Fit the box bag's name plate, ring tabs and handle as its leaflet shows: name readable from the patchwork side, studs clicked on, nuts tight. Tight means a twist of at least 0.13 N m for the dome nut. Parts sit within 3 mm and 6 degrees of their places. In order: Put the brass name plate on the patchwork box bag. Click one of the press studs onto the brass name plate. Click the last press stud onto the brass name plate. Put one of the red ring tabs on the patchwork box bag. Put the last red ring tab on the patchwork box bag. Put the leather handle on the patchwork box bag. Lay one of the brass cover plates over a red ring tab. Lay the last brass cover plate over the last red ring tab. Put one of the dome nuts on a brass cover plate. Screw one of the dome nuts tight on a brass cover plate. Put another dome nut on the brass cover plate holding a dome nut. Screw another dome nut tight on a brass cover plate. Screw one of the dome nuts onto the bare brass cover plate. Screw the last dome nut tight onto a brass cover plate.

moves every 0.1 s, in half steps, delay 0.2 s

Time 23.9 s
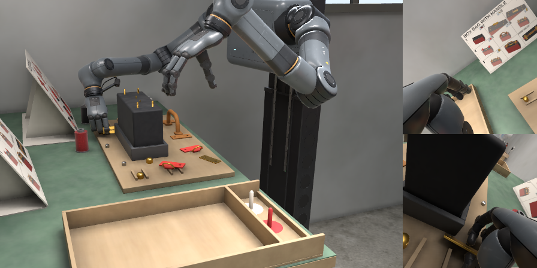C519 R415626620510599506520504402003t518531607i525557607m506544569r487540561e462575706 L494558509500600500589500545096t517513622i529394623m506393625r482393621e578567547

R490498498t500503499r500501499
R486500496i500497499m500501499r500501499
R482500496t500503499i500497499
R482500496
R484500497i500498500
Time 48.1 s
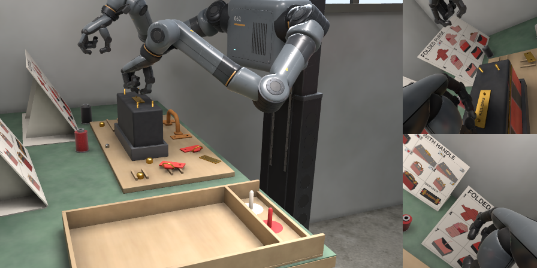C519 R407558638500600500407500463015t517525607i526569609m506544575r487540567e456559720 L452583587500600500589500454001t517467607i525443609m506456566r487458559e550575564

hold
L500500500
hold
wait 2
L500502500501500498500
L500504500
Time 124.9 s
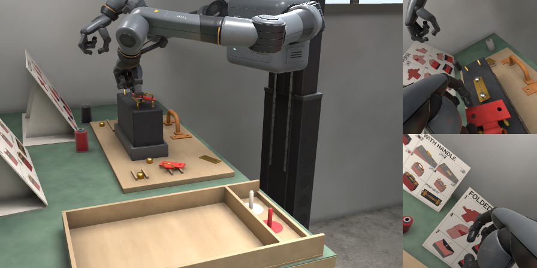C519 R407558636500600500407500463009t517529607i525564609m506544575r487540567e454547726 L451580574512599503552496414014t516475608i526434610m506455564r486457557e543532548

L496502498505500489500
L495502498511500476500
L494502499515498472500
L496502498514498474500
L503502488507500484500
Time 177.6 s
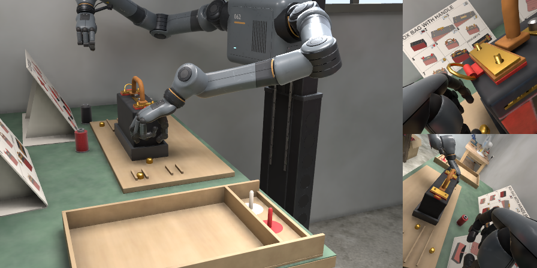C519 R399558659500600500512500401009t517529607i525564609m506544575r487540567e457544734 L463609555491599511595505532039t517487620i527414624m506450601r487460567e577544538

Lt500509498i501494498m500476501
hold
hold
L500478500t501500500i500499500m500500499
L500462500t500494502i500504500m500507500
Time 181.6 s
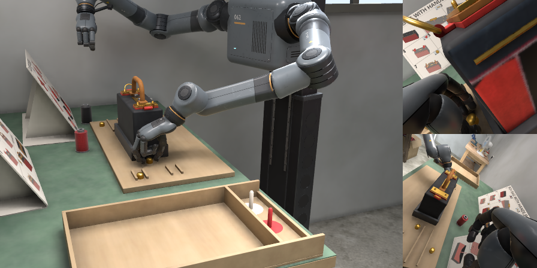C519 R399558659500600500512500401009t517529607i525564609m506544575r487540567e457544734 L463622555491599510595506532023t517474623i525434625m506434625r487460567e576552541

Lt500495500i500505500m500505500
Lt500496500i500505500m500505500
Lt500501500i499505500m500500499
Lt500495499i500501500m500502499r500500499
Lt501491497i500502498m500503498r500500497
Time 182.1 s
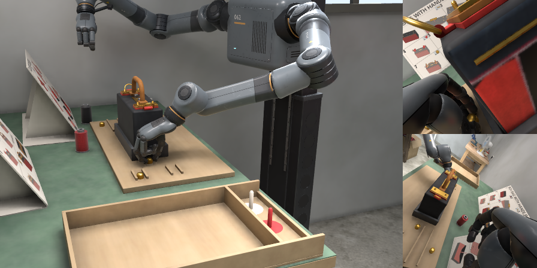C519 R399558659500600500512500401009t517529607i525564609m506544575r487540567e457544734 L463622555491599510595506532013t517470624i525440625m506440625r487460567e576552541

Lt501488497i500502499m500505499
Lt501492498i500503499m500504499r500500497
Lt500493498i500504499m500505498r500500497
Lr500500497
Lt500492498r500500497
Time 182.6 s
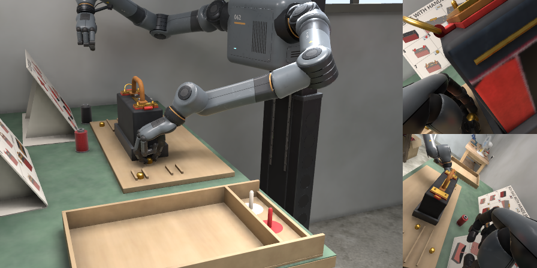C519 R399558659500600500512500401009t517529607i525564609m506544575r487540567e457544734 L463622555491599510595506532011t517468623i525440625m506439625r487460564e576552541

Lr500500497
L500494500
L500488500t501491498i500504499r500499497
L501472498
L502452495m500505498
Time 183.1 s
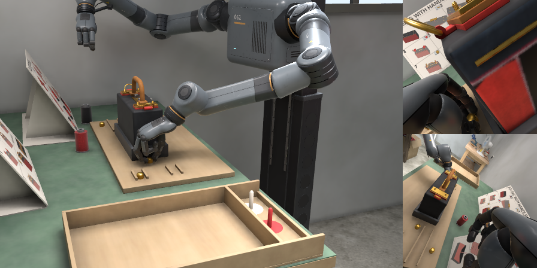C519 R399558659500600500512500401009t517529607i525564609m506544575r487540567e457544734 L463622555491599510595506532011t517468624i525441625m506440624r487460559e576552541

L505426489501498498500t500490497r500499499
L508400482501494498500r500499499
L509386480500494500500i500505498m500506498
L510384478500494500500t501490497r500499499e518430489
L504384486501492498500
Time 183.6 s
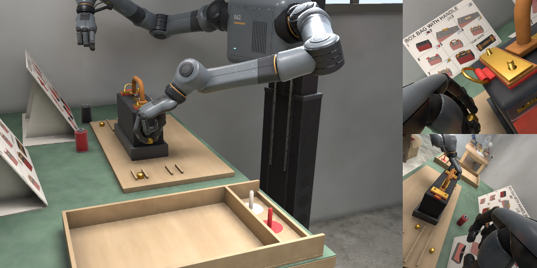C519 R399558659500600500512500401009t517529607i525564609m506544575r487540567e457544734 L464602552491599510594505535011t517468623i525441625m506439625r487458557e579543538

L497384501501492498500
L483412532501494498500
L465450568501496498500
L457484579500496500500
L462506569e446510508
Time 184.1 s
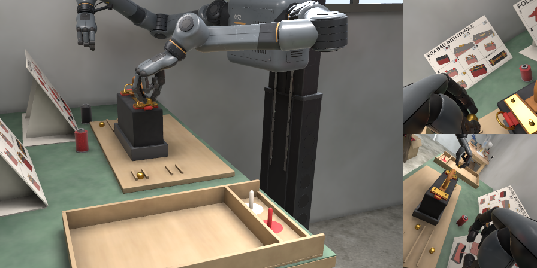C519 R399558659500600500512500401009t517529607i525564609m506544575r487540567e457544734 L463575554490599510591505541010t517468623i525442624m506439625r486457556e580528536

L478510545
L494504519
L501500503
hold
hold
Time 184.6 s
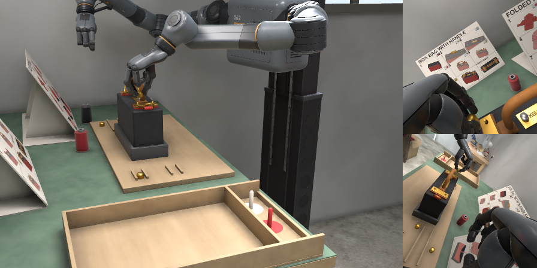C519 R398558659500600500512500401009t517529607i525564609m506544575r487540567e457544734 L456575567490599509591505542010t517468623i525442624m506439625r486457556e568530538

hold
L492508512
L486514522501500503500
L487518518
L493516510
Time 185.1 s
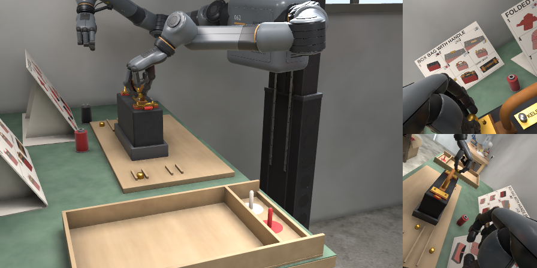C519 R399558659500600500512500401009t517529607i525564609m506544575r487540567e457544733 L455576569490599510591505542010t517468623i525442624m506439625r486457556e567531538

L498510505
hold
hold
hold
hold
L501500498
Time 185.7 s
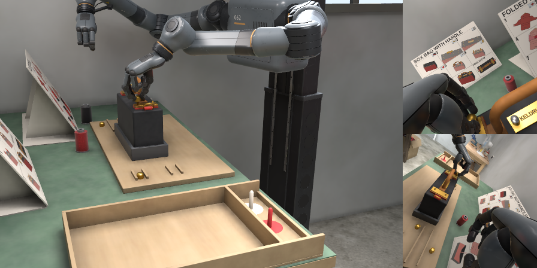C519 R399558659500600500512500401009t517529607i525564609m506544575r487540567e457544733 L453579571489599510591506542010t517468623i525442624m506439625r486457556e565533539

L501502498
L501506498500498500500
L500508500
L500510500
L500508500
L500506500
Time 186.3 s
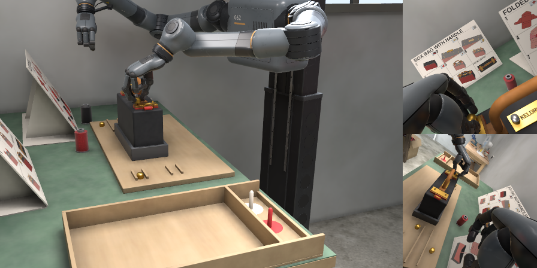C519 R399558659500600500512500401009t517529607i525564609m506544575r487540567e457544733 L453581570489599510590506543010t517468623i525442624m506439625r486457556e565534539

L500506500t500489497i500503499m500506497
L500500500
hold
hold
hold
hold
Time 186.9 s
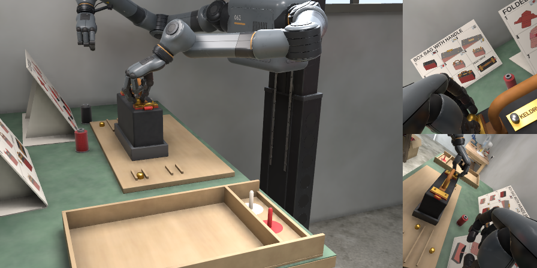C519 R399558659500600500512500401009t517529607i525564609m506544575r487540567e457544733 L453581570489599510590506543010t517468623i524442624m506440624r486457556e565535539

hold
L500500500500516500500
L500502500500532500500
L500502500500536500500
L500502500500538500500
L500502500500542500500
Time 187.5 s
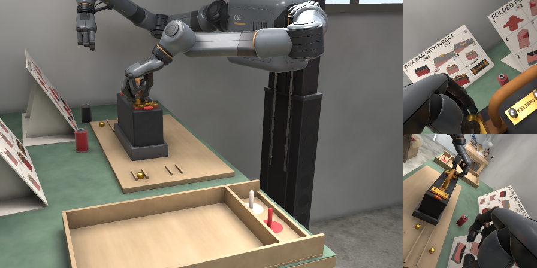C519 R399558659500600500512500401009t517529607i525564609m506544575r487540567e457544733 L453581571491599511596506528010t516468623i525442624m506440624r486457556e566534538

L500502500500544500500
L500502500499546497500
L500502500499544497500
L499502502500526500500
hold
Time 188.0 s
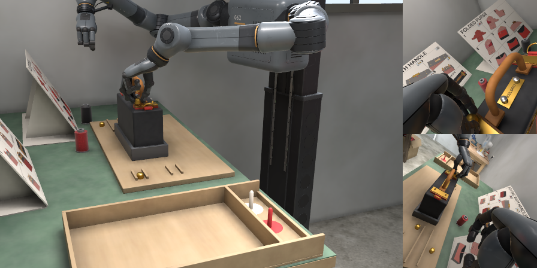C519 R399558659500600500512500401009t517529607i525564609m506544575r487540567e457544733 L454581570496599514599505488010t516468623i525442624m506440624r486457556e567530538

L500502500500502500500
L499502502
hold
Lt500492498i500502500m500505499
Lt500497500i500501500m500502500
Lt500501500i500499500m500499500
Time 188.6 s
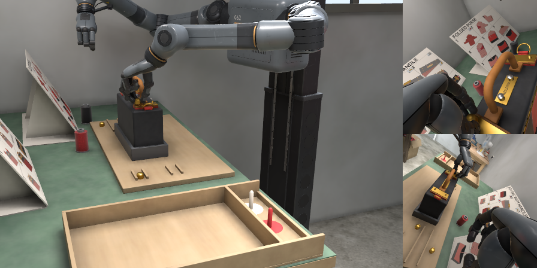C519 R399558659500600500512500401009t517529607i525564609m506544575r487540567e457544733 L454581570497599514598506480010t516468623i525442624m506440624r486457556e566530538

Lt500501500
Lt500502500i500498500m500498500
Lt500502500i500497500m500498500
Lt500504500i501494500m500495500r500501502
Lt501503499i501494500r500501505
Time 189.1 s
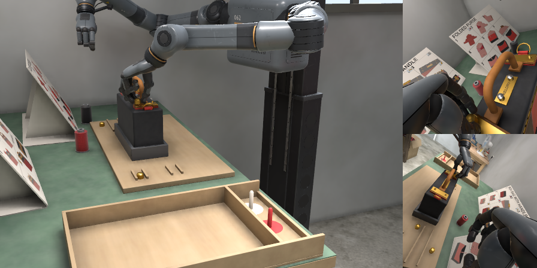C519 R399558659500600500512500401009t517529607i525564609m506544575r487540567e457544734 L453582571497599514598505480015t516471624i525441624m506438625r486457556e566530538

Lr500501505
Lt501500500r500501505
L501500498500496500500i500499500r500501505
L503500499496472498500r500501505
L504500502493446497500
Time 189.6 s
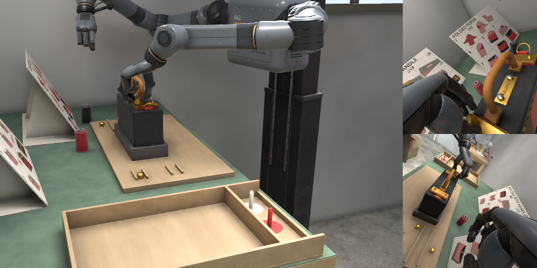C519 R399558659500600500512500401009t517529607i525564609m506544575r487540567e457544734 L453582571497599514598505480024t517474623i525434624m506433625r487458561e566530538

L501500503491436496500
L500500504491434496500
L498500504491432496500e462506511
L499500502494432495500
L500500500494434493500
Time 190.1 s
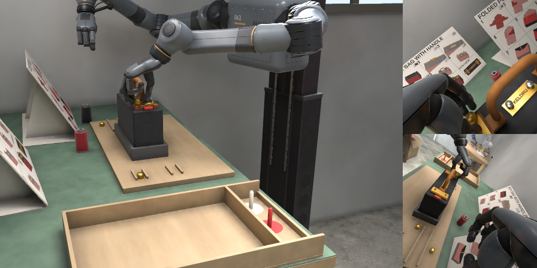C519 R399558659500600500512500401009t517529607i525564609m506544575r487540567e457544733 L454582571496600507597502525024t517474624i525434624m506433625r487459566e564531539

L500502500495438491500t500496500i500501501m500503500
L499500502496462494500t500494500i500503501m500505500
L499500502497486497500i500504500m500505500
Lt500495500i499506500m500505500
L503500499t500497499i500502499m500502499
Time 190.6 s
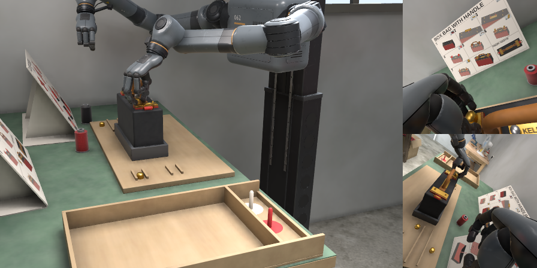C519 R398558659500600500512500401009t517529607i525564609m506544575r487540567e457544734 L454582571500600501570500572019t517471624i525434625m506436625r487459566e552533543

Lt501490496i500505498m500505497r500500498
L502500501500508500500t501485494i499508497m500507496r500500497
L502500501500548500500t501485495e536488483
L503498499500592500500t502481493i499511496m500509496r500500497
L503498499500606500500t502478491i499511496m500511495r500500497
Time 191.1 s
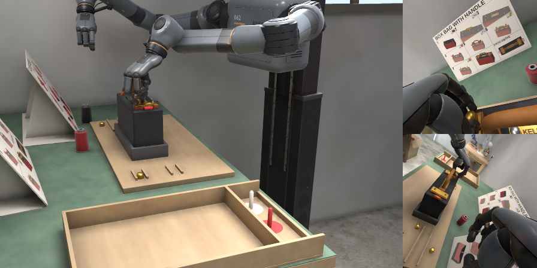C519 R398559659500600500512500401009t517529607i525564609m506544575r487540567e457544734 L454582571501600500574499567011t517466622i525438624m506438624r487459564e554532542

L503498499500602500500t503475489i499513495m500512494e541466483
L501498498502594501500t502477490r500500497
L500498500502588501500
L500498500500584500500t501482493i499510496m500509496
L500498500500584500500t500493498i500504499m500504499r500500501
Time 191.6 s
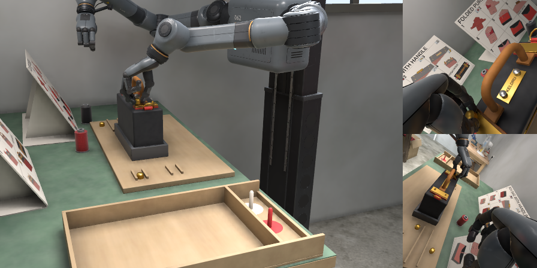C519 R399559659500600500512500401009t517529607i525564609m506544575r487540567e457544733 L454582570501600499599499489009t518464622i525439624m506439623r487459561e563526539

L500498500500586500500t500500499i500499500m500499500e460538515
L501498503502560501500t500501500i500499500m500499500
L501496503500492500500t500501500i500498500m500498500
L501494503498436499500i500497500m500498500
L501494503500416500500t500499499
